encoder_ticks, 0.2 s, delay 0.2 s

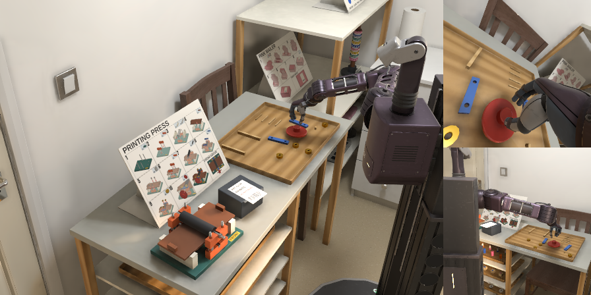R joints 102 117 -120 109 44 -52 65, 272 -571 87, 1 0 -100, 59 -80 0, 31, tips 13 17 104, 20 61 105, 5 61 105, -8 34 55, -18 33 50. Torso joints 633. Base. Camera 507 1280 1153, 4 -83 -55, -100 -5 0
3209,3377,681,3284,2543,1454,2790,31,13,17,104,20,61,105,5,61,105,-8,34,55,-18,33,50,633,0,0,2048

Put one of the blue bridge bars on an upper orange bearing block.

3248,3349,649,3258,2504,1324,2981,31,13,17,104,20,62,105,5,61,105,-8,34,56,-18,33,51,633,0,0,2048
